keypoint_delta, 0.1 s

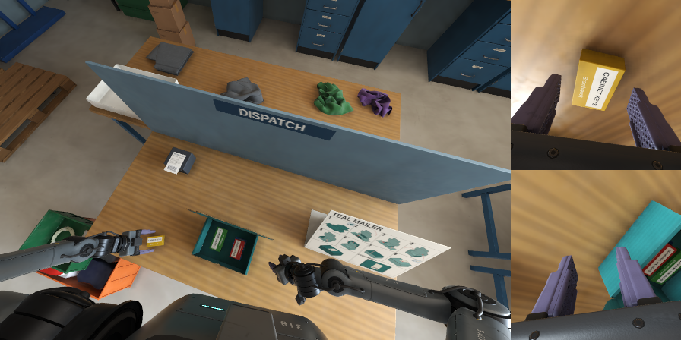R 90 796 -103, -32 94 11, -86 -24 -45, 44. L -500 881 -24, 34 94 5, -15 1 99, 73. Base. Head 10 69. Camera 1720, 0 93 36, 100 0 0

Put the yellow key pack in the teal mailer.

R500500500499500501499500501 L507518501498499501498500501 B500500500
